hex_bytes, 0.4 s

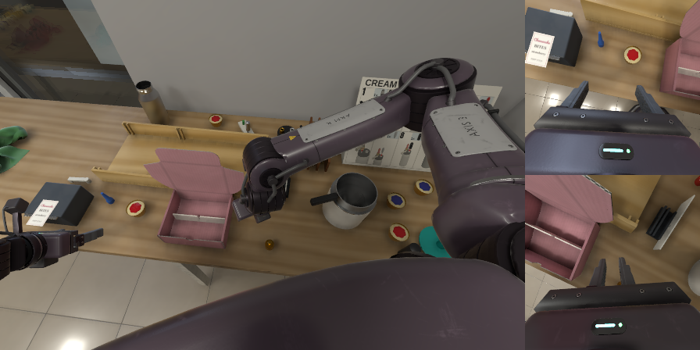R -27 591 284, -15 94 32, 91 1 41, 23. L -461 572 204, -1 84 54, 100 -1 2, 87. Base. Head -18 56. Camera 1567, 0 83 56, 100 0 0

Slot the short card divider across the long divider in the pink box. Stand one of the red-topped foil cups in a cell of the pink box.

8549EB8227147FFA53CB291A8EA97B8227287C13F0800800800800800
